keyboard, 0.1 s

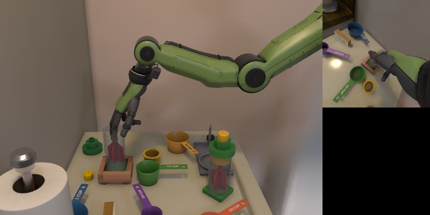R -61 400 749, 36 93 7, -92 36 -14, 24, tips 69 88 87, 32 122 115, 5 131 120, -12 47 114. Base. Camera 553, 0 41 91, 100 0 0

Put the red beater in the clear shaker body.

> f6 x1
